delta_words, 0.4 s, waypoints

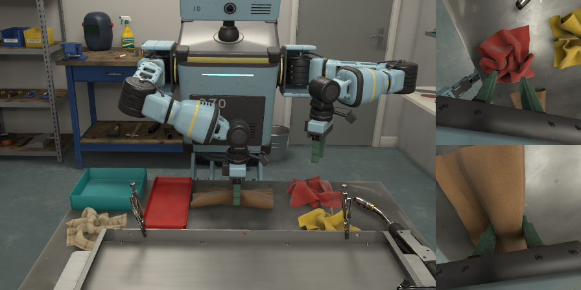R 63 638 1200, 0 100 -1, -3 -1 -100, 43. L 311 519 1250, 0 100 0, -49 0 -87, 40. Base. Camera 659, 0 36 93, 100 -1 0

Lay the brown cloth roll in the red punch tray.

R up 6 near 1 tipaway 0 close 14 L down 1 B500500500
